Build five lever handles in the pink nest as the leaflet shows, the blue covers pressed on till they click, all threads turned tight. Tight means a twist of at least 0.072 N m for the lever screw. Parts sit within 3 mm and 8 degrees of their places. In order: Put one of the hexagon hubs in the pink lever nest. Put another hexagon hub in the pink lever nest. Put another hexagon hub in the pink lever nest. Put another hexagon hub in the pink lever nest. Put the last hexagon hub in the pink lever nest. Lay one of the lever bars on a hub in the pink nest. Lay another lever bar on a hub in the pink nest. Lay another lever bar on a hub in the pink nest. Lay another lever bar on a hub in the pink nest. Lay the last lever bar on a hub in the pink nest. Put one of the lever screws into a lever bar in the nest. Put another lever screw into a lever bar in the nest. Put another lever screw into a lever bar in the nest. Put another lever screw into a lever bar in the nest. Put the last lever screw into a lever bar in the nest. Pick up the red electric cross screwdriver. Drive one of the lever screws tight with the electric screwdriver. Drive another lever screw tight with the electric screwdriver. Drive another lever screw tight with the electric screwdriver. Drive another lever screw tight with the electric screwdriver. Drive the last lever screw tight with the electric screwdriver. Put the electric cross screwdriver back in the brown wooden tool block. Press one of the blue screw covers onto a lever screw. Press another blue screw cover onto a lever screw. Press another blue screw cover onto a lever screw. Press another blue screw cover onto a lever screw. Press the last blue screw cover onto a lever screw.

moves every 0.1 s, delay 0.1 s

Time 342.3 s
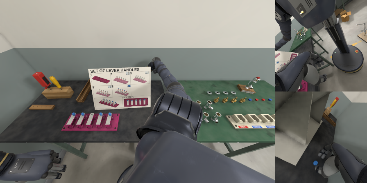C545 R510640414500600500400500499032t515524624i524570625m507570625r491540565l479539559e555597342 L423616251499600500401499488030t515476624i524431625m506430625r490460566l479461559e387567174 E440545

hold
R500507500
R500515501
R500518500
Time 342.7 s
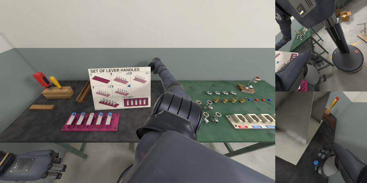C545 R510642414500600500400500499032t515524624i524570625m507570625r491540565l479539559e554597342 L423616251499600500401499488030t515476624i524431625m506430625r490460566l479461559e387567174 E440545

R500516500
R500509500
hold
Rt499499500
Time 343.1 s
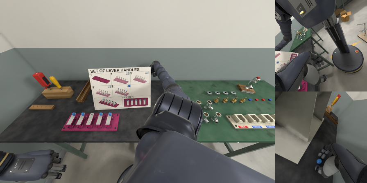C545 R510647414500600500400500499032t516524624i524570625m507570625r491540565l479539559e553599342 L423616251499600500401499488030t515476624i524431625m506430625r490460566l479461559e387567174 E440545

hold
Rt500504500i500496500m500496500
Rt500505500i500495500m500495500
Rt500505500i500495500m500495500
Rt500504500i500495500m500495500
Rt500504500i500495500m500495500
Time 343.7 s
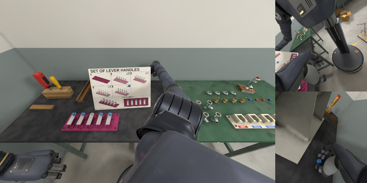C545 R510647414500600500400500499023t515528624i524566625m507566625r491540565l479539559e553599342 L423616251499600500401499488030t515476624i524431625m506430625r490460566l479461559e387567174 E440545

Rt500504500i500495500m500495500
Rt500504500i500495500m500495500
Rt500504500i500495500m500495500
Rt500502500i500495500m500499500
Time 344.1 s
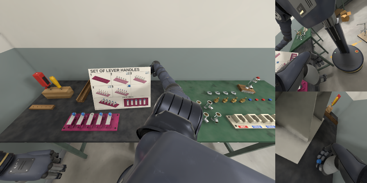C545 R510647414500600500400500499013t515532624i524560625m507560625r491540565l479539559e553599342 L423616251499600500401499488030t515476624i524431625m506430625r490460566l479461559e387567174 E440545

Rt500499500
Rt500505498i499498499m500497498
R500501500t500507498r499500497l500500498
hold
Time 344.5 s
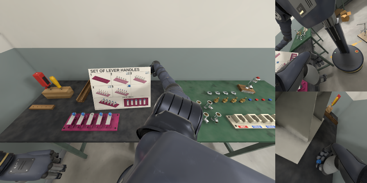C545 R510647414500600500400500499011t515532625i524557626m507559625r491540565l479539559e553599342 L423616251499600500401499488030t515476624i524431625m506430625r490460566l479461559e387567174 E440545

Rm499498500r500500497l501500497
Rt500505499r500501498l501501498
Rr500501498
hold
R500499500
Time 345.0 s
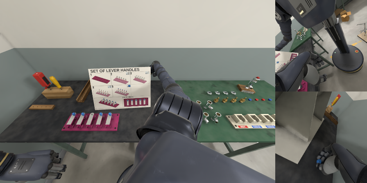C545 R510647414500600500400500499010t515533624i524558625m506558626r490541561l479540556e553599342 L423616251499600500401499488030t515476624i524431625m506430625r490460566l479461559e387567174 E440545

R500493500
R500485500
R499472500
R497461499500499500500
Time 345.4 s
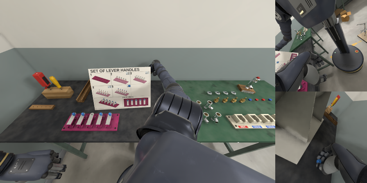C545 R510644414500600500400500499010t515533624i524558625m506559626r490541561l479540556e554598342 L423616251499600500401499488030t515476624i524431625m506430625r490460566l479461559e387567174 E440545

R495455498500498500500e507482507
R493456498500497500500
R489457497500497500500
R486458496499497500500m500497498l500500499
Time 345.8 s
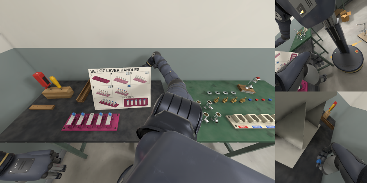C545 R508627414500600501400500496010t515533624i524558625m506559626r490541561l479540556e556591345 L423616251499600500401499488030t515476624i524431625m506430625r490460566l479461559e387567174 E440545

R481458495499497500500
R477458494500497500500
R471459491500497500500
R466460489500496501500
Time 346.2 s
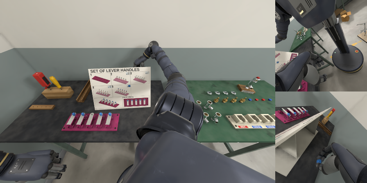C545 R500608411500600500400500491010t515533624i524558625m506558625r490541561l479540555e554584349 L423616251499600500401499488030t515476624i524431625m506430625r490460566l479461559e387567174 E440545

R459462487500496501500
R454463485500497500500
R450466482500497500500i500497499m500497499
R447468480500497501500t500506498r500500499
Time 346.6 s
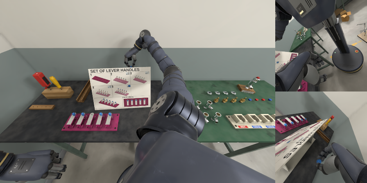C545 R484592406501600500401501486010t515533624i524558625m506558625r490541561l479540555e546576354 L423616251499600500401499488030t515476624i524431625m506430625r490460566l479461559e387567174 E440545

R445472477500497501500l500500499
R445475474500497501500
R446479470500496501500
R447484466500495501500
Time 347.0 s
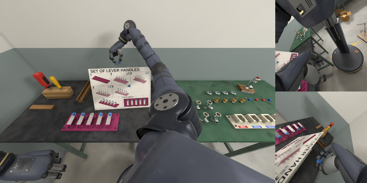C545 R460580396501600500402501481009t515534624i524557625m506558625r490541560l478540554e529575357 L423616251499600500401499488030t515476624i524431625m506430625r490460566l479461559e387567174 E440545

R449490461500493500500
R451497458500491500500
R456506455500489501500
R461514452500487501500
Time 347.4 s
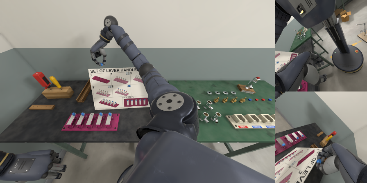C545 R438575379501600500404501471009t515534624i524557625m506558625r490541560l478540554e512576356 L423616251499600500401499488030t515476624i524431625m506430625r490460566l479461559e387567174 E440545

R467524450500485500500
R473532451500483500500
R481539453499483500500
R486544456499483501500
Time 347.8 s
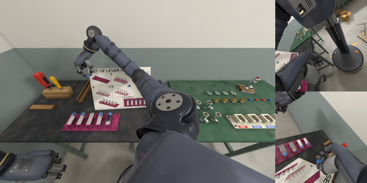C545 R424585358501600501413501451009t515534624i524557625m506558625r490541560l478540554e502583352 L423616251499600500401499488030t515476624i524431625m506430625r490460566l479461559e387567174 E440545

R492548459500484501500
R496552461500485500500
R501554464499486500500
R504555468499487500500
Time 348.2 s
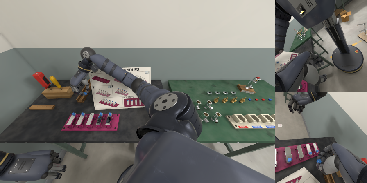C545 R420605340500600501427501432009t515534624i524557625m506558625r490541560l478540554e502596346 L423616251499600500401499488030t515476624i524431625m506430625r490460566l479461559e387567174 E440545

R507551474500490500500
R508545480500493500500
R507532487500496500500
R506520493
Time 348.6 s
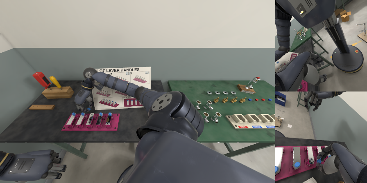C545 R422627328500600501438501421009t515534624i524557625m506558625r490541560l478540554e507606341 L423616251499600500401499488030t515476624i524431625m506430625r490460566l479461559e387567174 E440545

R503509497
hold
hold
R500500500
R500502501500500501500
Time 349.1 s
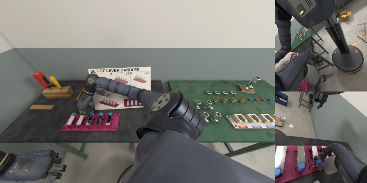C545 R424633326500600501439501420009t515534624i524557625m506558625r490541560l478540554e510608340 L423616251499600500401499488030t515476624i524431625m506430625r490460566l479461559e387567174 E440545

hold
R501502500
R501503500
R500504500
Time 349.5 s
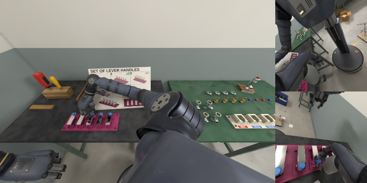C545 R424634326499600501439500420009t515534624i524557625m506558625r490541560l478540554e510609340 L423616251499600500401499488030t515476624i524431625m506430625r490460566l479461559e387567174 E440545

R500504500
hold
R500501500
hold
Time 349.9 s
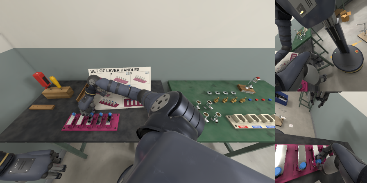C545 R424635326499600501439500420009t515534624i524557625m506558625r490541560l478540554e511609340 L423616251499600500401499488030t515476624i524431625m506430625r490460566l479461559e387567174 E440545

hold
R500502500t500507498i498495498m500495498r500501500
R500504500t501516495i498491497m500491496
R500507500t503526490i497487495m499487494r500501499l500501499
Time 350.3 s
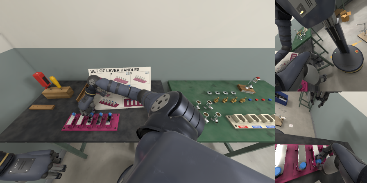C545 R424635326499600501439500420009t515534624i524557625m506558625r490541560l478540554e511609340 L423616251499600500401499488030t515476624i524431625m506430625r490460566l479461559e387567174 E440545

R500511500t503530487i497486494m499486493r500501498l500501498
R500515500r500501497
R500518501m500486493l500501498
Rt504530487
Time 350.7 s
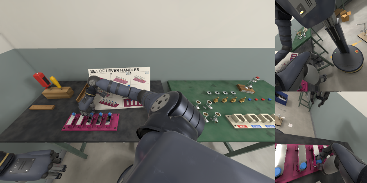C545 R423636327498600501439499421007t514534624i523555624m505557624r490543557l478541552e510610340 L423616251499600500401499488030t515476624i524431625m506430625r490460566l479461559e386567175 E440545

R500516501
R500509501
R500502501
R500501501
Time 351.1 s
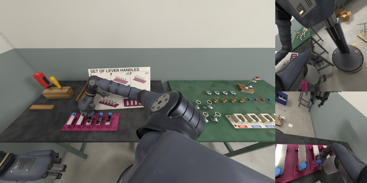C545 R423636327499600501439500420007t514535624i523555624m505557625r490543557l478542551e510610340 L423616251499600500401499488030t515476624i524431625m506430625r490460566l479461559e387567175 E440545

hold
hold
hold
R500501500t503522491i498490496m500488494r500500499
Rt501508498i499496499m500496498
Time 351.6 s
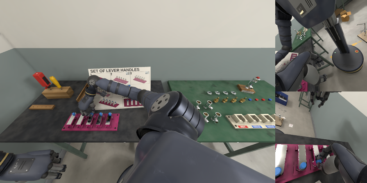C545 R424635326499600501439500420006t515535624i523555625m505558625r490543557l478542551e511609340 L423616251499600500401499488030t515476624i524431625m506430625r490460566l479461559e387567174 E440545

R500500500t500499500i500501500m500501500r500500501
Rt500498500i500502500m500502500r500500501
R500500501t500497500i500503500m500504500
R500498501t500496500i500504500m500504500
R500493500t500489500i500513500m500513500r500498503l501498502
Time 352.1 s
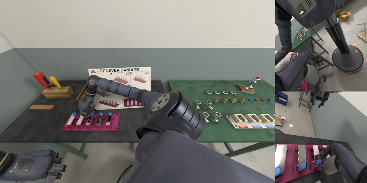C545 R424635326499600501439500420012t515532624i523558625m505560625r490543557l478542551e511609340 L423616251499600500401499488030t515476624i524431625m506430625r490460566l479461559e387567174 E440545

R499486499t500486500i500519500m500516500r500497504l500499503
R496474499i500515500m501512500r500498507l501498505
R493463499i500507500m501506500l500499503
R497456500l500500502
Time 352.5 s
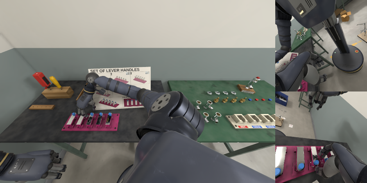C545 R423629326499600501439500421041t514519624i523576625m505575625r490540561l478540554e509607341 L423616251499600500401499488030t515476624i524431625m506430625r490460566l479461559e387567174 E440545

R502457500t501499500r500500502l500500502
R505468500
R505481500
R503491501l500500502
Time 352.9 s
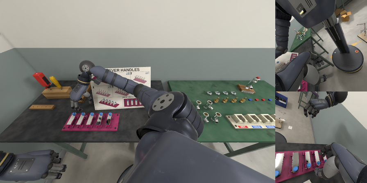C545 R423612326499600501439500420045t515517624i523577625m506577625r490540565l478540557e504601344 L423616251499600500401499488030t515476624i524431625m506430625r490460566l479461559e387567174 E440545

hold
R499500500
Rl501499501
hold
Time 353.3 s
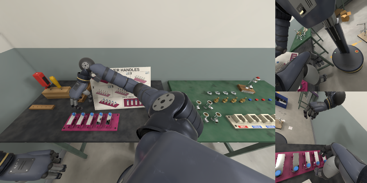C545 R424610326499600501439500420045t515517624i523577625m506577625r490540566l478540559e504600344 L423616251499600500401499488030t515476624i524431625m506430625r490460566l479461559e387567174 E440545

hold
hold
hold
hold
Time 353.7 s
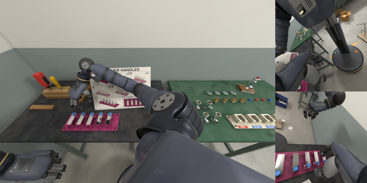C545 R424610326499600501439500420045t515517624i523577625m506577625r490540566l479539560e504600344 L423616251499600500401499488030t515476624i524431625m506430625r490460566l479461559e387567174 E440545

hold
hold
hold
hold
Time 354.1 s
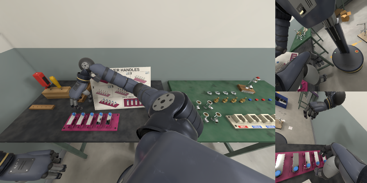C545 R424610326499600501439500420045t515517624i523577625m506577625r490540566l479539560e504600344 L423616251499600500401499488030t515476624i524431625m506430625r490460566l479461559e387567174 E440545

done
